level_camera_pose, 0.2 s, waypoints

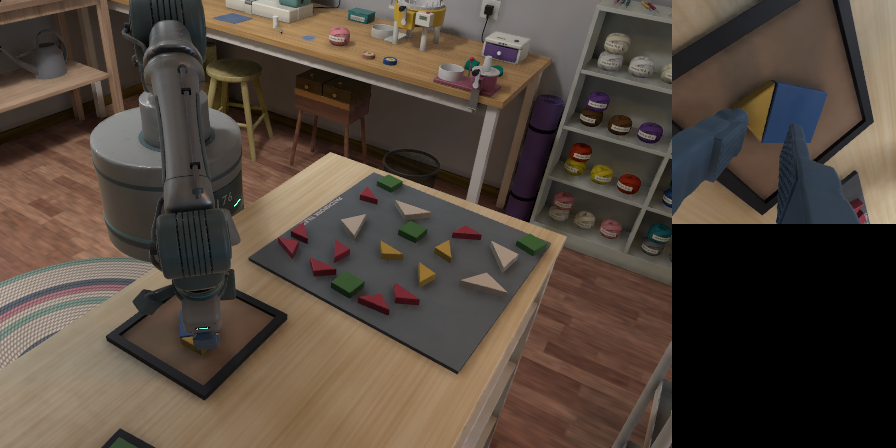R -159 618 633, -9 89 45, -18 -45 87, 30. Base. Camera 676, 4 57 82, 100 -6 0
R460655408491589545482455587030 B500500500

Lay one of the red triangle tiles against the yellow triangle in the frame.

R468652417501590544502456590033
